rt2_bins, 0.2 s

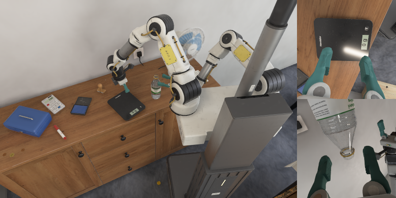R 350 234 968, 50 86 0, -86 50 0, 56. L 305 455 985, 11 -18 -98, -92 -39 -3, 48. Camera -539 383 1839, 65 -5 -76, -10 -99 -2

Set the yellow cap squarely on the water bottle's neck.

0 122 119 128 128 128 128 56 94 137 118 121 128 121 62
